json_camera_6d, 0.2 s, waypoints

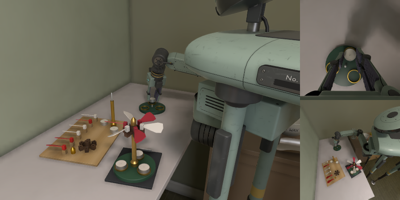R 15 -17 1195, -14 72 68, 94 -13 32, 33. Base. Camera 1362, 1 -92 -39
{"arm": {"position": [0.015, -0.017, 1.195], "rotation": [-0.320, -0.684, 0.655, 0.938, -0.130, 0.322], "gripper": 0.033}, "base": [0.000, 0.000, 0.000]}

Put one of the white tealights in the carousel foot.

{"arm": {"position": [0.014, -0.014, 1.196], "rotation": [-0.320, -0.686, 0.654, 0.938, -0.130, 0.322], "gripper": 0.031}, "base": [0.000, 0.000, 0.000]}
